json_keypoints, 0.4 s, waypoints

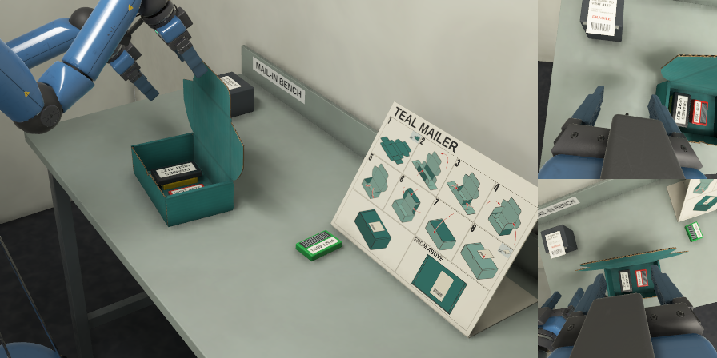R 584 15 322, 48 6 -87, 11 -99 0, 80. L 522 244 165, 57 7 -82, 12 -99 0, 80. Base. Camera 201 -1545 1055, 28 79 -54, 94 -33 1
{"right": {"points": [525.9, 8.1, 427.2, 578.0, 64.4, 322.3, 589.3, -34.9, 322.1]}, "left": {"points": [454.1, 236.2, 263.9, 528.0, 194.3, 165.4, 516.3, 294.0, 165.4]}, "base": [0.0, 0.0, 0.000]}

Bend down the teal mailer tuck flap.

{"right": {"points": [550.7, 10.9, 420.6, 600.8, 73.6, 314.8, 613.7, -39.6, 315.1]}, "left": {"points": [473.6, 244.9, 251.8, 559.3, 197.0, 162.9, 547.7, 308.5, 162.3]}, "base": [0.1, 0.0, 0.000]}
